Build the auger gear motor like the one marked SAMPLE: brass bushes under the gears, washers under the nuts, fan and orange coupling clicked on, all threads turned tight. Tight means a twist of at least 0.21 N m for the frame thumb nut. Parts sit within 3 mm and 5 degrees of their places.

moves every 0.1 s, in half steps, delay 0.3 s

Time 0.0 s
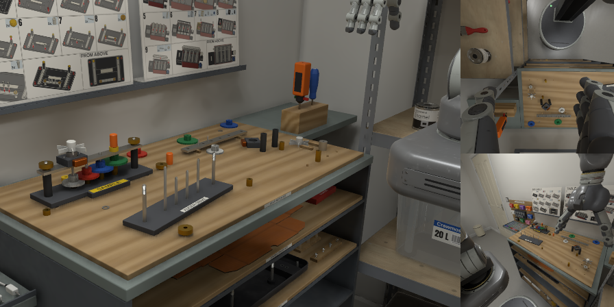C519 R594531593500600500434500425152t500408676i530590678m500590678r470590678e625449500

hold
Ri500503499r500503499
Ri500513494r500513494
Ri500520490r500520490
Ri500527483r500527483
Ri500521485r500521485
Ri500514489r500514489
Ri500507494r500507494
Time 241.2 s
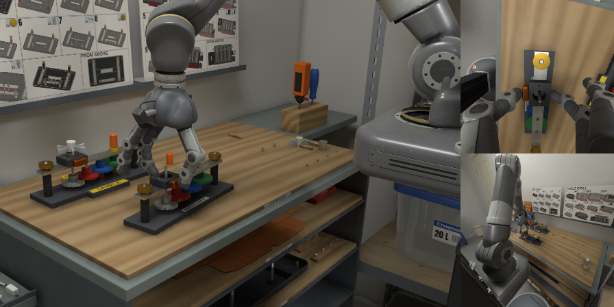C519 R472601503498600500415498553054t500458676i530595676m500536678r470595676e545466521

R500494500t500501500i500517490r500517490
R500486500i500514491r500515490
R508478508500496500500i500510492r500512491
R519476523500490500500i500510492r500511491e527484518
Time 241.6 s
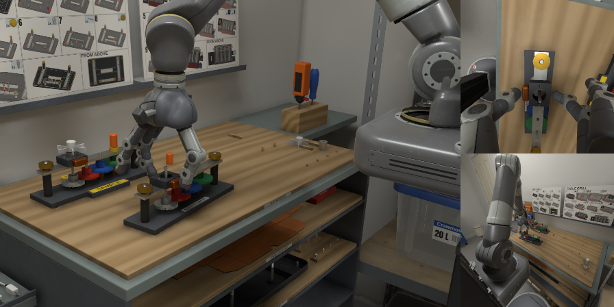C519 R472601503498600500415498553061t500456676i530603673m500540678r470602673e545466521

R523482529500488500500i500505496r500508493
R519490523500492500500i500509492
R512496512500496500500i500505496
Ri500503497r500501499
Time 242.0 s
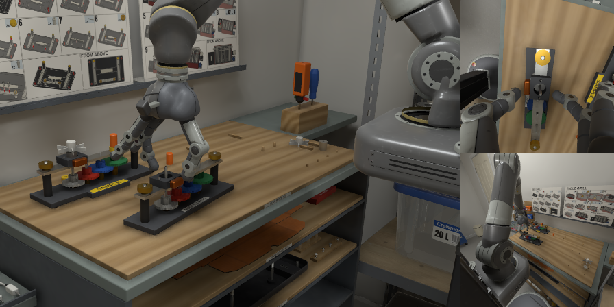C519 R474596506498600500413498549061t500456676i530618663m500541678r470621660e550463523

hold
R499500502i500501499
Ri500503497
Rt500497501m500503501
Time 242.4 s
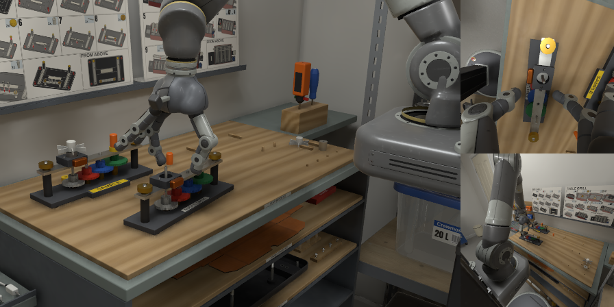C519 R477596508497600500411498546061t500456676i530624658m500541678r470624657e552462524

Rt500485504m500515503
Rt500468504m500532503
Rt500458500i500504496m500540500
Rt500468498m500534497
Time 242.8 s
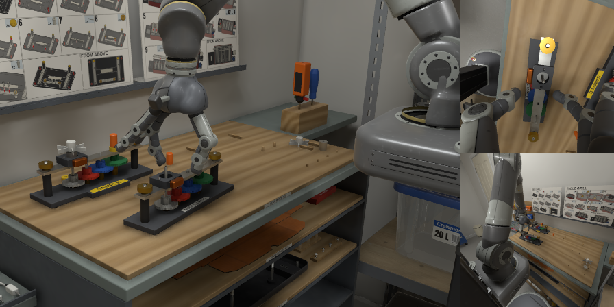C519 R477596508497600500412498547065t500455676i530622659m500543679r470624657e552462524

hold
Rt500489497
Rt500494498
hold
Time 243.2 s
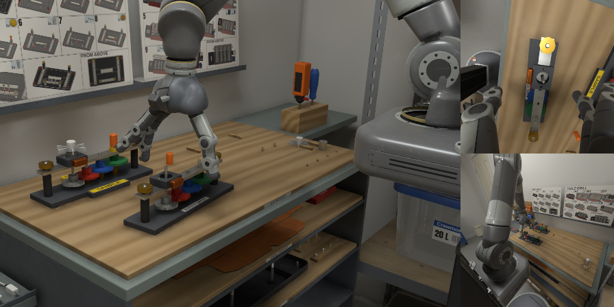C519 R476596508498600500412498547148t500415678i530622659m500586679r470624657e552462524

R505496504500496500500t500507499i500503498m500492500
R510492513500494500500t500511499m500489499
R523490529500490500500t500510499m500490499
R541492548500482500500t500509499m500490499
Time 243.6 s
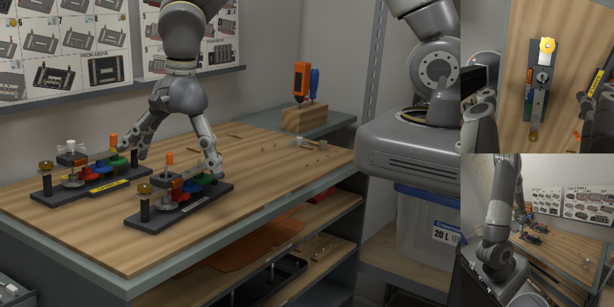C519 R477595509498600500411498545152t500410677i530623659m500588679r470624657e552462524

R552496563500478500500t500508499m500488500
R555500566500478500500t500507500m500488500
R555504566500478500500t500506500m500488500
R556506567500478500500t500507500m500488500
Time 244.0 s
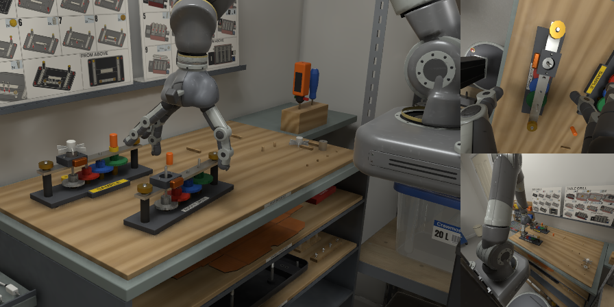C519 R485594518497600500406497534126t500423676i530624657m500572678r470624657e560458527

R556506569500480500500t500507499m500488500
R556508569500480500500t500508499m500488500
R556508567500480500500t500509500m500488498
R556508567500482500500t500509500m500488493
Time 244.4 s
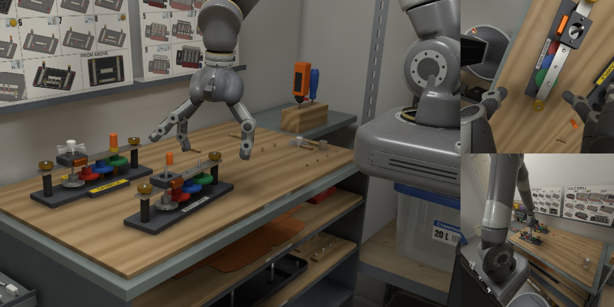C519 R496595531496600499402497520106t500430676i530625657m500559678r470624657e567456529

R556508569503482499500t500510500m500488487
R554510568503480499500t500510500m500487485
R554510568500480500500t500510500m500489489
R556510567500482500500t500510497m500490495e533504529
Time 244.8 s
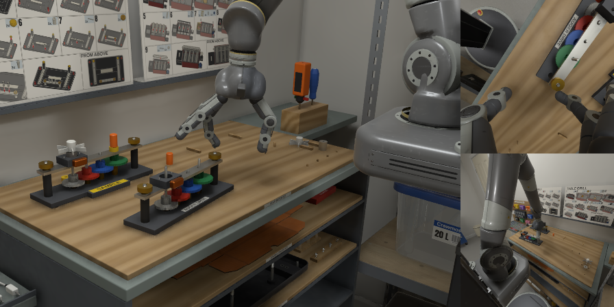C519 R510597548496600499400496503077t500440676i530625657m500541671r470624657e577454534

R556510567500482500500t500512490m500498498
R555512566500482500500t500512486m500496500
R554512568502482501500t500513485
R554512568503482499500t500511490
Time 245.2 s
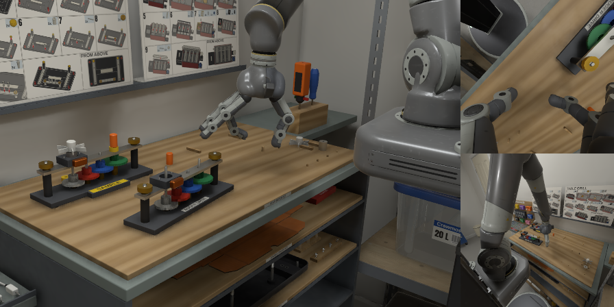C519 R522599563496600498401495487052t500453673i530625657m500529660r470624657e584455540

R556512567501482498500t500508495m500499500
R555512566500482500500t500503501m500499500
R555512566500482500500t500495505i500498502m500496499r500498502
R556512569502482501500t500502501i500501500m500500499r500501500
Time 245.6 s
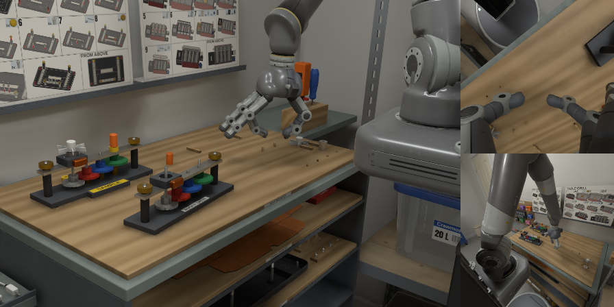C519 R533602577496600498403495475036t500467658i530625657m500527660r470624657e589456545

R555514566502482501500m500501500
R555514566500484500500
R555514566500484500500
R554514568502484501500t500501499
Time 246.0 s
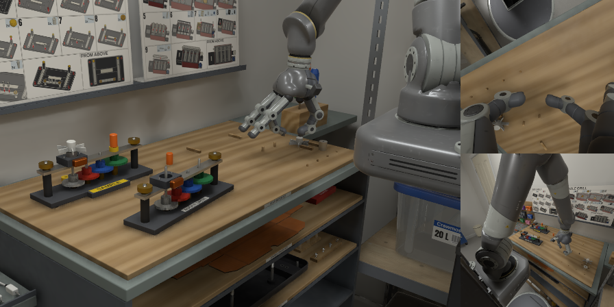C519 R545604592495600497408494461034t500468660i530625657m500525660r470625657e596459552

R555514566503484499500
R555516566501484498500
R553518566500484500500e539532536
R552518563500486500500e540532534
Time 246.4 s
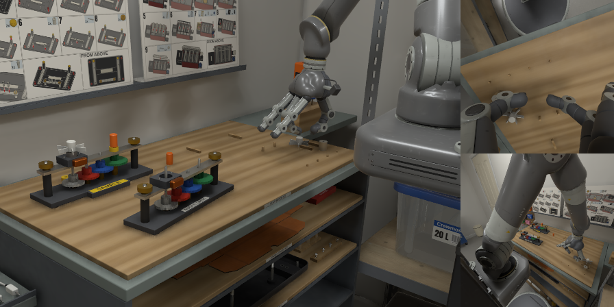C519 R557608607495600497414494450032t500471658i530624658m500526660r470625656e604464560

R543516553502490501500
R527512535
R514506519
R506502507i500501499
